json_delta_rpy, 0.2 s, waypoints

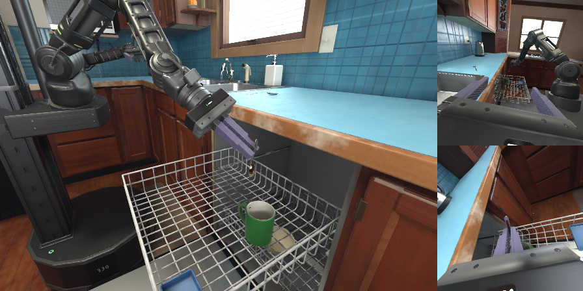R 397 -807 862, 42 -68 -60, -90 -20 -39, 7. L 383 78 1077, 4 -98 -17, -99 -1 -14, 110. Camera 142 -1099 1031, 48 79 -38, 85 -52 -1

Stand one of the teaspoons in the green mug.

{"right": {"position": {"x": 21.9, "y": -9.7, "z": -45.0}, "rotation": {"roll": -7.9, "pitch": 10.4, "yaw": 10.3}, "grip": 0.00}, "left": {"position": {"x": 0.2, "y": -0.2, "z": -0.2}, "rotation": {"roll": -0.1, "pitch": 0.0, "yaw": -0.1}}}
